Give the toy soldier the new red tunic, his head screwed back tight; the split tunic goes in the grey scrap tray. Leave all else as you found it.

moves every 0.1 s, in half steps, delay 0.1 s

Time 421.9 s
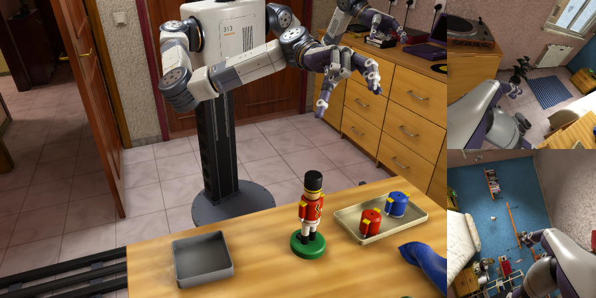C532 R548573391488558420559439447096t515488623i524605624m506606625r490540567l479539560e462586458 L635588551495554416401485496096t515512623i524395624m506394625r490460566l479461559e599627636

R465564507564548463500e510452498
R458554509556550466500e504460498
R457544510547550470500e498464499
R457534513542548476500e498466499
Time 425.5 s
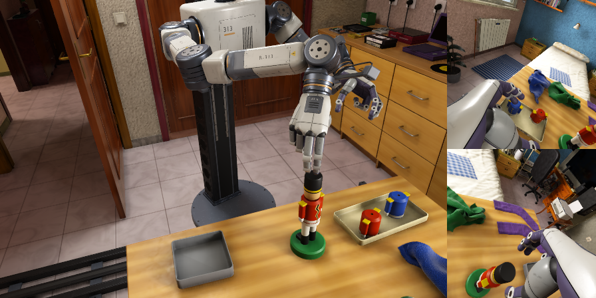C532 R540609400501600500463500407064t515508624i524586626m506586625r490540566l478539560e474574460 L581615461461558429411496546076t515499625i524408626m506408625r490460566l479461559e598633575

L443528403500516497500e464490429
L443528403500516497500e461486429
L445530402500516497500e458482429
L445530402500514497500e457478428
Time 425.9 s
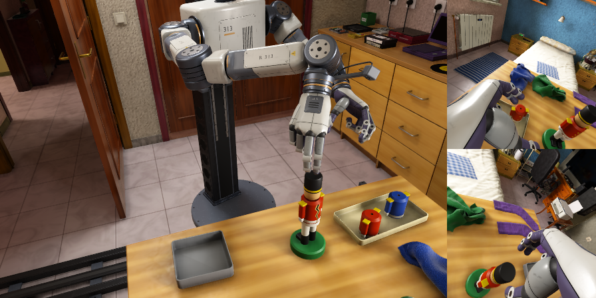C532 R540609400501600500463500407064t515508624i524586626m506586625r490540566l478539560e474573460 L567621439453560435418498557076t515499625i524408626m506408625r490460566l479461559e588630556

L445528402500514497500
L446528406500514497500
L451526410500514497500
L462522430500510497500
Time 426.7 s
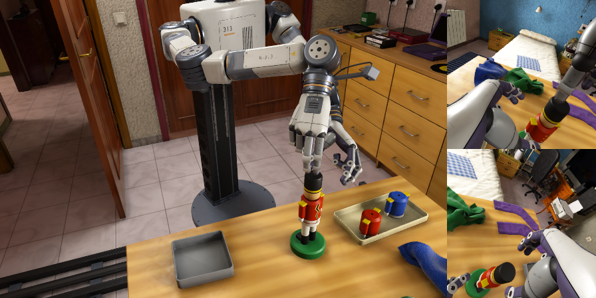C532 R540609400501600500463500407064t515508624i524586626m506586625r490540566l478539560e474574460 L551629413447562442426500567076t515499625i524408626m506408625r490460566l479461559e576619537

hold
L500500500
hold
R500502500t500503500i500497500m500496500 L501502498t500496500i500503500m500503500
R500508500500508500500t500510500i500496500r500500499l501500499 L491512489t500490500i500504500m500505499r500500499l500500499e498488490
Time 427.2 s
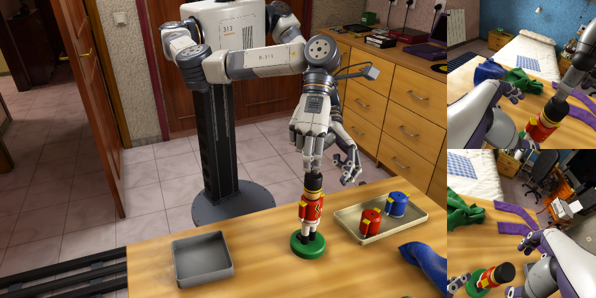C532 R540609400501600500463500407064t515508624i524586626m506586625r490540566l478539560e474574460 L551629413447561442426500568075t515499625i524408626m506408625r490460566l479461559e576619537

R500516500500516500500t500503500i500497500r500501500l501500500 L480522477t500497500m500504500r500499500l501500500e494478482
R500526500500526503500t501511499i500494500m500494499r500500499l500500499 L471532467501502498500t500499500i500501500e487468473
R498534499500532503500t500499500i500500499m501500500r500500501l500500501 L466538463t501488499i500507500m500507500r500500498l500500499e478464468
R500534500502532501500t500505500i500498500m500497500r500500499l500500499 L469534465t500499500i500502500m500501500r500501500l500500501e474466469
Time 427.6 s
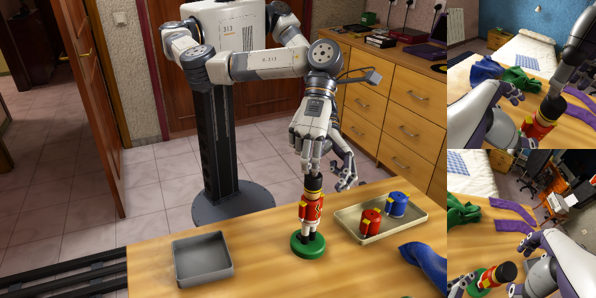C532 R540612400500600500454500411052t515514624i524582626m506582625r490540566l479539559e478574461 L548633409447562442427500568066t515493625i524412626m506413625r490459566l479461559e575615534

R500534500500528500500t499496500m500500501r500500501l501500500 L474530469t500491500i500505500m500505500r500500499l500500499e471470472
R499532502500526500500i500499500 L478526476t499506500i500498500m501497500r500500501l500500501e473474476
R500532500499524502500m500501500l500500501 L482522481t500505500e476476479
R500528500499520502500 L491512489500500500500m500497500
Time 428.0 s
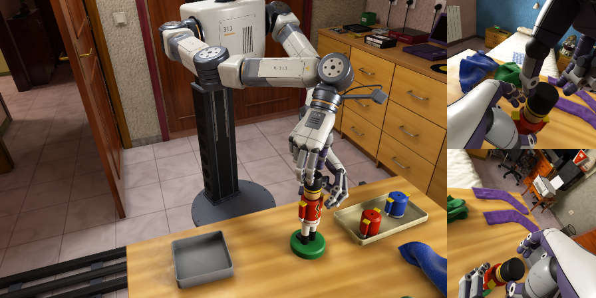C532 R540619400500600500436500423050t515515624i524580625m506580626r490540566l479539559e485577465 L542640403446562443427500568055t515487625i524416626m506417625r490460565l479461559e569609528

R502524501500516500500
R500514500r500500499
hold
hold
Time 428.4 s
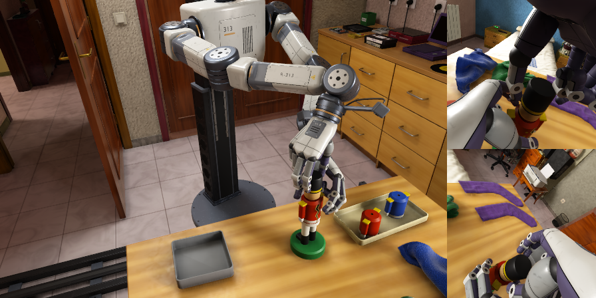C532 R540624400500600500428500431052t515513624i524580625m506581625r490540566l479539560e491578468 L541641401446562443427500568064t515493625i524414626m506414625r490460566l479461560e567607527

hold
Rt500505500i500495500m500495500 Lt500489500i500511500m500512500
R500498500
Rt500505500i500495500m500495500 Lt500489500i500511500m500512500
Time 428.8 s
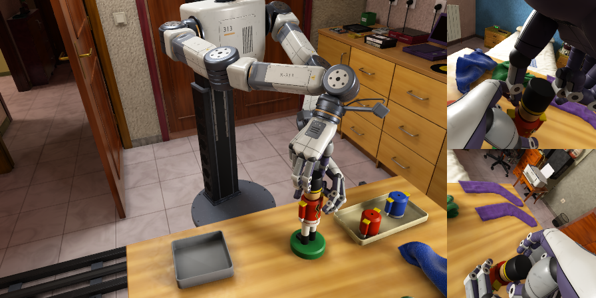C532 R540624400500600500428500431051t515514624i524579625m506580625r490540566l479539560e491578468 L541641401446562443427500568060t515491625i524416626m506416625r490460566l479461560e567607527

Rt500503500i500499500m500498500l500500499 Lt500491500i500506500m500505500
Rt501512498i500495499m500494498r500501498l500500498 Lt500501500i500501500m500501500
Rt500503500i500498500m500498499r500501500l501500500 Lt500491498i499506499m500505498r500500499l500500499
Rt501510499i499494500m500494499r500500498l501500498 Lt501479495i499511497m500510496r500500497l501500497
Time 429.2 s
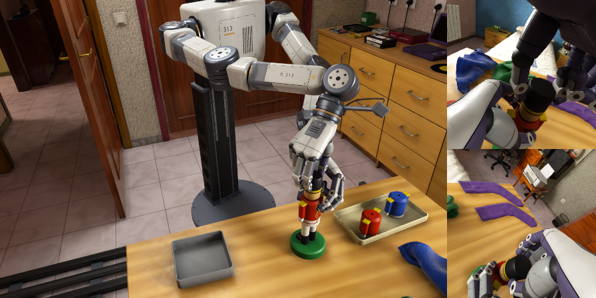C532 R540624400500600500428500431036t515522624i524573625m506573624r490541565l478539559e491578468 L541641401446562443427500568044t515484625i524425626m506425626r490460566l479461560e567607527

R500500500t500497501i500502501m500502501r500500501l500500501 Lt502471492i499515496m500514495
Rt500499500i500501500m500502501l500500501 L500502500m500513496r500500497
Rt501510498i500496499m500497499l500500501 L500506500t502471492i498516497m500515496r500500497l501500498
Rt502521495i499490498m500491497r500500497l500500497 Ll500500498e501494498
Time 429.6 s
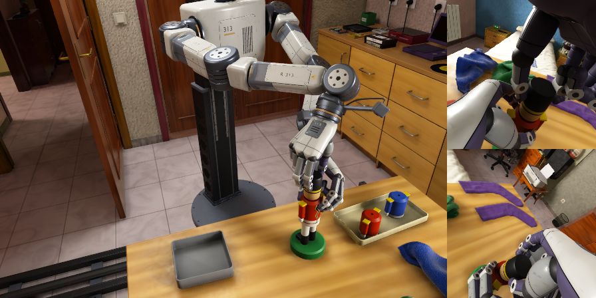C532 R540624400500600500428500431038t515520624i523573625m506573625r490540565l479539559e491578468 L541641401446562443427500568041t515482624i524426625m506426625r490460563l479461557e567607527

Rt503528492i499486497m500487496l501500497 L500506500m499515496r500500497l500500498
Lr500500497l500500498
Rt502527492i498485497m500487497r500500497l501501498
Rl501500498 Lr500499498l500499498
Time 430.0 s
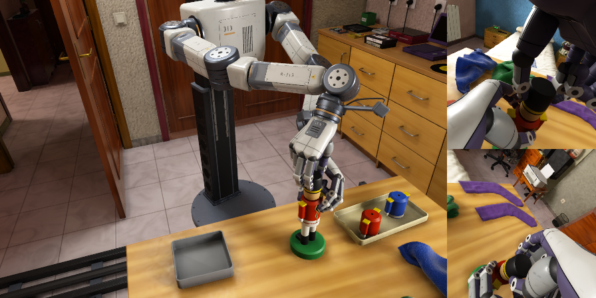C532 R540624401500600500428500431032t515524624i524571625m506571624r490540563l479539557e491578468 L541641401446562442427500568041t516482624i524426626m506426625r491460560l479461554e567606526

Rm499488496r500500497l500500498
Ri499487497r500500497l500500498
Rt502524493i499488497m500490497l500500498 Lr499499499l500499499
R500502497t502523493i499489497m500491497r500501498l500501498
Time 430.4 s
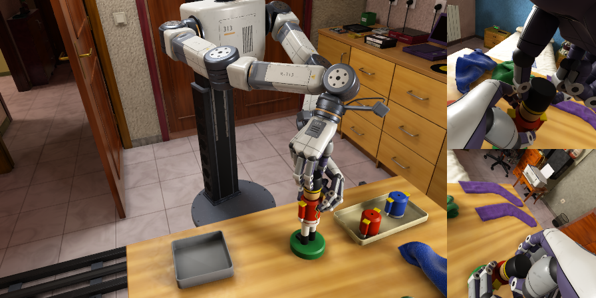C532 R540624401500600500428500431032t515524624i524571625m506570625r490540559l479540554e491578468 L541641401446562442427500568041t516482624i524426626m506426625r491459558l479460552e567606526

Rt502522494r500501498l500501498
Rt502521494i498490497m500492497 Lr500499499l500499499
Rr499501499l500501499
hold
R500502497500496500500t502527491i499486497m500488496r499502499
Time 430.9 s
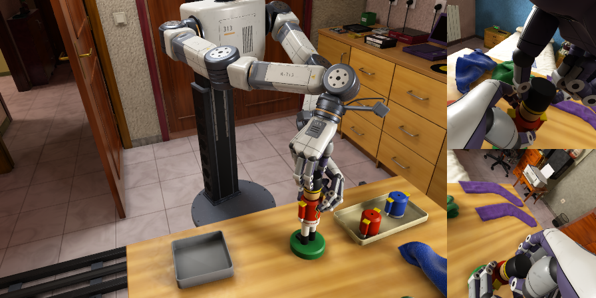C532 R540624400500600500428500431032t515524624i523571625m506571625r490542556l478541551e491578468 L541641401446562442427501568041t516482624i524426626m506426625r490458556l478458551e567606526

R500502497500478500500t503531489i499484496m500486495
R498500496500454500500t503532489e426508463
R497500497500424500500t503531489e387502453
R497502497500400500500t503529490i498485496m499487496
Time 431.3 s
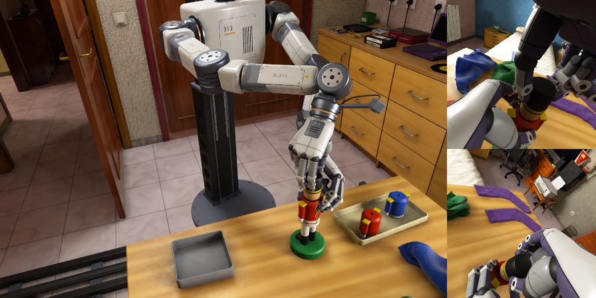C532 R540624400500600500444500417032t515524624i524570625m507571625r490543556l478541551e484579464 L541641401446561442427501568041t516482624i524426626m506426625r490458556l478458551e567606526

R498502499500386500500t503528491i498486497m499488496
R500502500500382500500t503526492i498487497e382508477
R500502500500382500500t503525492m500489496
R501502498501386498500t502521494i498489497m500491497
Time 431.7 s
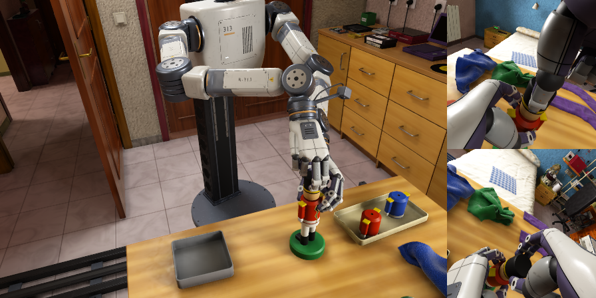C532 R539624400499600500529500404032t516524624i524571625m506571625r490543556l478541551e456580457 L540641401446562442427501568041t516482624i524426626m506426625r490458556l478458551e567606526

R501502498501392498500t500509498i499495499m500496499e449506498
R501502498501400498500t499500500i501500500m499500500
R501502498500408497500i501500500m500499500
R501502498500412497500i499500500m501501500r500499502l500499502
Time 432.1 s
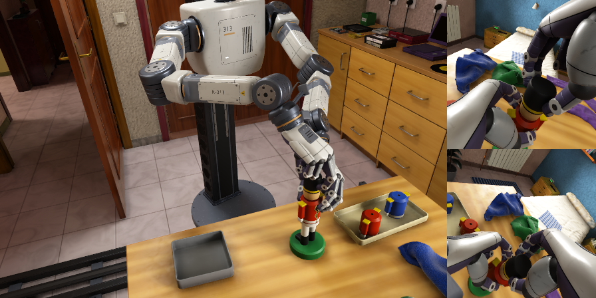C532 R539624400500600500584500446035t515522624i525572625m505571625r490543556l478541551e450582456 L541641401446562442427501568041t516482624i524426626m506426625r490458556l478458551e567606526

R500502500500412500500t500507499i499497500m501499500r501497510l501498508
R501502498500418500500t500504500i500499500m500499500r500498503l501498502
R501502498500428500500t500499500i501500500m499499500r500502497l500502498
Rt500497500i501502500m499502500l499502495
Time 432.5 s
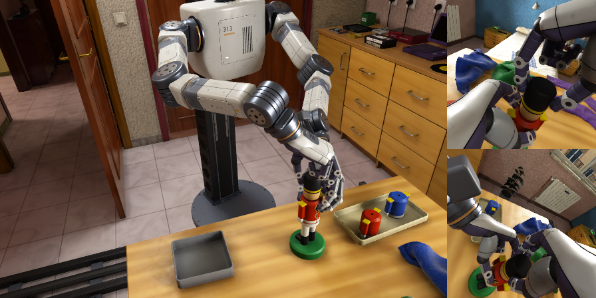C532 R539624400500600500600500494035t516522625i524572626m506572625r490540561l479539555e458583457 L541641401446562442427501568041t516482624i524426626m506426625r490458556l478458551e567606526

R500502500499510502500t500495500i500504500m500504500
R498502499499552502500t500496500i500505500m500505500l500500499e431504491
R498502499498574499500t500497500i500503500m500502500r500499500l501500500
R500500500498582499500i500501500m500501500r500499502l501498503 Lt500472493r500499499
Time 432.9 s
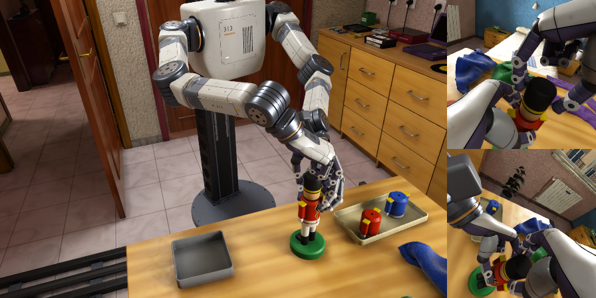C532 R539624400499600500598501483044t516517625i525577626m505576625r490543556l478541551e458583457 L541641401446562442427501568041t516482624i524426626m506426625r490458556l478458551e567606526

R502500501500586500500i499500500m501500500r500497504l501499503
R503500500501588498500r500498506l501498506
R501500498501590498500r500500504
R501500498500596500500r500500503l500500503
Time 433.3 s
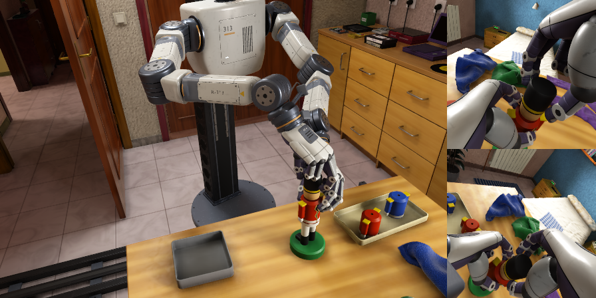C532 R539624400499600500566500425045t515517625i524577626m506576625r490540562l479539557e449580456 L541641401446562442427500568041t515482624i524426626m506426625r490457556l478458551e567606526

R501500498500604500500m500501500r500500502l500500502
R503502497500612500500r500500502
R503502497500616500500r500500502
R501500498499618502500r500500502
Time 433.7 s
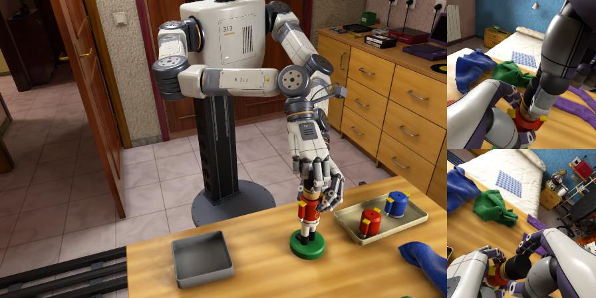C532 R539624400500600500495500400046t516517625i524577626m506577625r490541565l478539559e463579457 L541641401446562442427500568041t515482624i524426626m506426625r490457556l478458551e567606526

R500500500500616503500t499505500i500495500m500495500
R502500501502598501500i500494500
R502502501502572501500t500505500i500494500m500495500l500500501
R499502502502522501500i500498500m500499500
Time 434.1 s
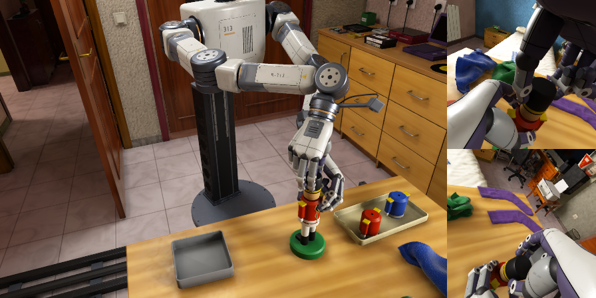C532 R540624400500600500437500422038t514520625i524572626m506573625r490540566l478539559e482578463 L541641401446561442427500568041t515482624i524426626m506426625r490457556l478458551e567606526

R499502502502472501500t502512497i499495498m500496498r500500498l501500499e459498480
R497502497500430500500t502523494i499489497m500490497r500500497l501500497
R496502499500406500500t501525493i499487497m500489496
R498502499500392500500t501524493r500500497l501500497
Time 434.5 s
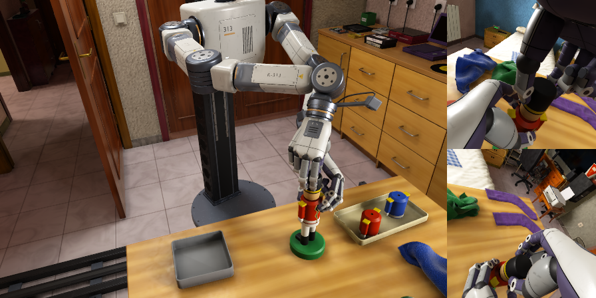C532 R539624400499600500458500409033t516523624i524570625m506571625r490540564l479539558e479578462 L541641401446561442427500568041t515482624i524426626m506426625r490457556l478458551e567606526

R500502500501386498500t501525493i498487497m500488497r500500497e383506476
R500502500501382498500t501523493i498488497m499489497l501501498
R498502499501382498500t500521494i498489497m499490497r500500497l500500498e417502492
R498502499500388500500t500518496i499491498m500492498l500500498
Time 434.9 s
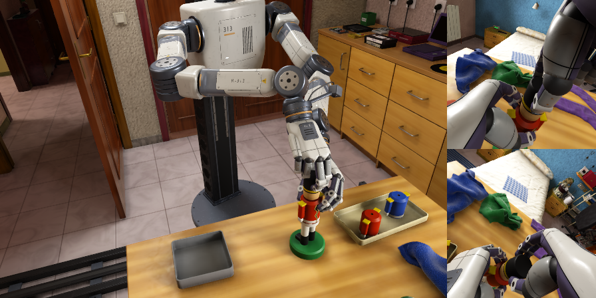C532 R539624400499600500545500411032t515523624i524570625m506571625r490540560l479540555e453579456 L541641401446562442427500568041t515482624i524426626m506427625r490457556l478458551e567606526

R500502497500402500500t500515497i499492499m500493498r500501497l500500498
R500502497501410498500t499514497m500494498l500501498
R500502497501412498500t499512497i499493498r500501498
R500502497501410498500t499511498i499495499m500496499r499501498l500501499
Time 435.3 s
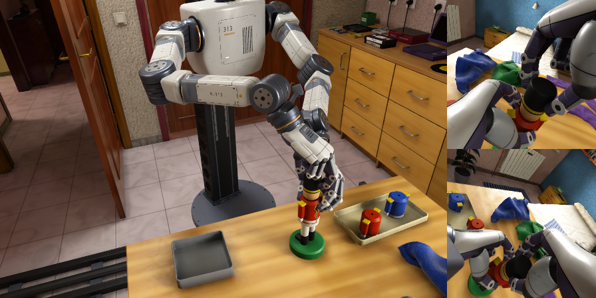C532 R539624400499600499590500457033t515522624i524570625m506571625r490541558l479540552e451582456 L541641401446562442427500568041t515482624i524426626m506427625r490457556l478458551e567606526

R500502497501416498500t499506499i500497500m500498500r500501499
R503502497501426498500t500501500i500499500m500499500r500500501
R501502498500454500500t500499500i500501500m500501500l500499501
R501502498500500500500t500497500i500504500m500504500
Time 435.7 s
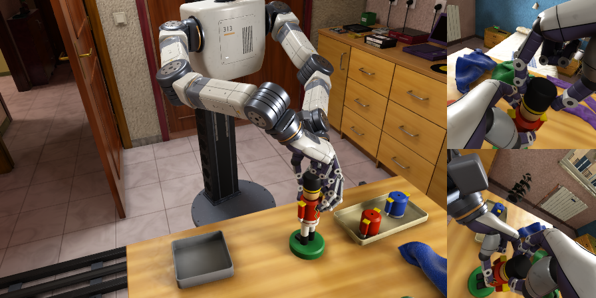C532 R539624400500600500600500502035t516521625i524571626m506571625r490541557l479541552e461582457 L540641401446562442427500568041t515482624i524426626m506427625r490457556l478458551e567606526

R500502497500542500500t499495500i500507500m500506500r500499502l500500501e446502493
R498502499500570500500i500505500r500499504l501499504
R500500500500582500500m500502500r500499504l500499503
R502500501501586498500t499500500r500500504
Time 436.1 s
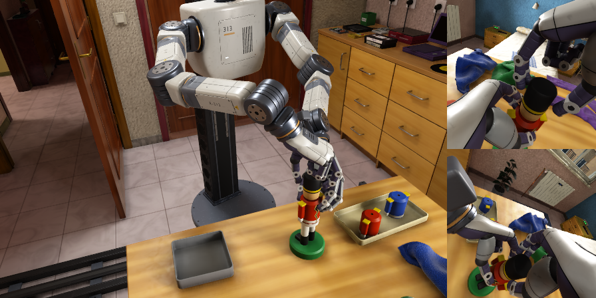C532 R539624400499600499594501465046t515516625i524577626m506577625r491540561l479539555e452582456 L541641401446562442427500568041t515482624i524426626m506427625r490457556l478458551e567606526

R503500500501588498500t500501500r499501503l500500502
R501502498501590498500r499500503
R503500500500596500500r500500502
R501502498500602500500r500500502l501500502
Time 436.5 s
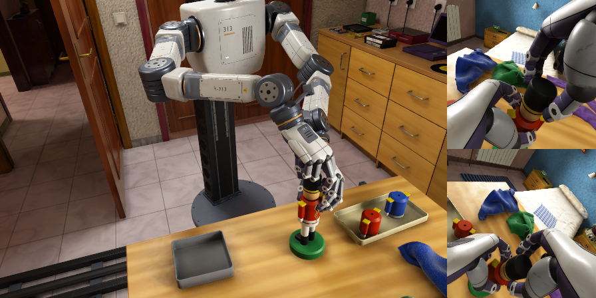C532 R539624400499600500555500416045t515517625i524577626m506577625r490540565l478539557e451579456 L541641401446562442427500568041t515482624i524426626m506427625r490457556l478458551e567606526

R504500498500610500500r500500501
R503500497500616500500m501500500
R501500498499618502500l500500501
R500502500500618503500t500503500i500497500m500498500
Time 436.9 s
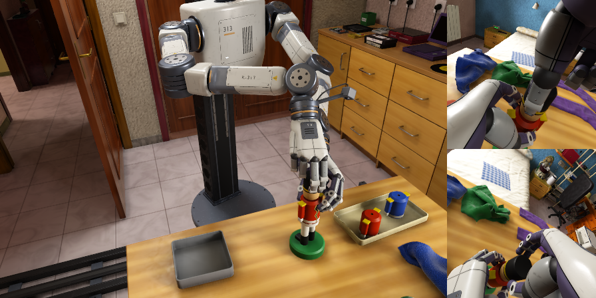C532 R539624400500600500479500402045t515517625i524577626m506577625r490540566l479539559e468578458 L541641401446562442427500568041t515482624i524426626m506427625r490457556l478458551e567606526

R502502501502602501500t500505500i500494500m500495500
R502502501502580501500t500505500i500494500
R499502502502550501500t500505500i500495500m500495500
Rt501505499i499498499m500499499
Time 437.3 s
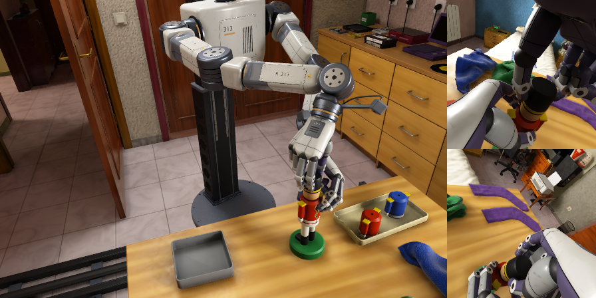C532 R540624400500600500429500429036t515521625i524571626m506573625r490540566l479539559e490577467 L541641401446561442427500568041t515482624i524427626m506427625r490457556l478458551e567606526

Rt502517496i499492498m500493498r500500498l500501498
Rt503526492i498488497m499489496r500500497l501500497
R500502500t502524493l501500497
R500502500500494500500i498487497m499488497r500500497l501501498
